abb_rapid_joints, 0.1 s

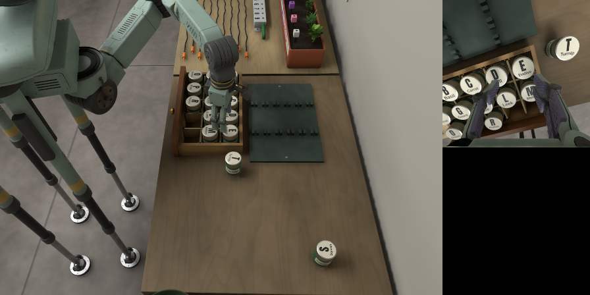R joints -50 107 74 122 67 94 -45, 593 -101 115, 0 0 -100, -52 -86 0, 65. Torso joints 562. Base. Camera 480 -780 930, 8 57 -82, 98 -19 -3
MoveAbsJ [-49.6,106.9,74.2,122.1,67.2,93.8,-44.7], vmax, fine, tool0;
g_MoveTo 65.5;
Set_torso [561.9];
Set_base [0.0,0.0,0.0];

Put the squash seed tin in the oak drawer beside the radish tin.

MoveAbsJ [-37.9,104.7,76.4,112.8,71.5,96.0,-20.1], vmax, fine, tool0;
Set_base [-0.2,0.0,0.0];
